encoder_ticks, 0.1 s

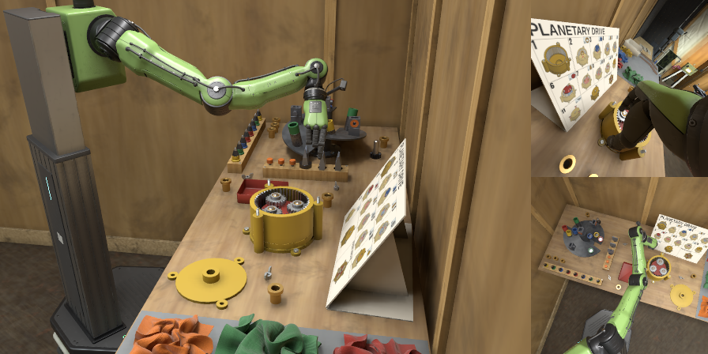R joints 38 53 56 -112 96, 392 -676 217, -1 -4 -100, -72 -70 4, 36, tips 15 11 124, 15 82 125, 7 44 74, -10 41 66. Torso joints 739. Base. Camera -575 -1605 782, 57 69 -44, 76 -64 -2
2480,2650,2691,770,3138,36,15,11,124,15,82,125,7,44,74,-10,41,66,739,0,0,2048

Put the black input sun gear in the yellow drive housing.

2480,2648,2691,770,3139,36,15,11,124,15,82,125,7,44,74,-10,41,66,739,55,1,2076
